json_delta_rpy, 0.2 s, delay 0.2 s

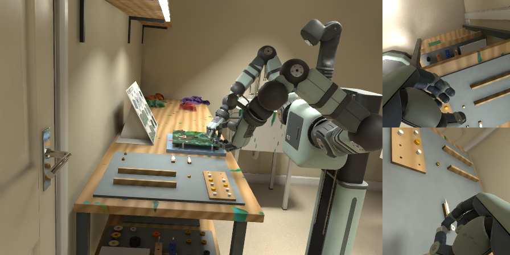R 405 -189 91, 1 0 -100, 73 68 1, 2, tips 15 27 90, 15 47 92, 6 38 53, -8 36 47. L 473 335 268, 56 -79 -24, 14 -19 97, 25, tips 12 -21 105, 18 -58 106, 4 -58 106, -10 -58 102. Base. Camera 622 1201 500, -8 -97 -24, -99 5 9

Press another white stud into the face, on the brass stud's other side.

{"right": {"position": {"x": 2.7, "y": -48.5, "z": -0.5}, "rotation": {"roll": 0.0, "pitch": 0.3, "yaw": 0.1}, "grip": 0.00}, "left": {"position": {"x": 0.0, "y": -0.3, "z": 0.1}}}
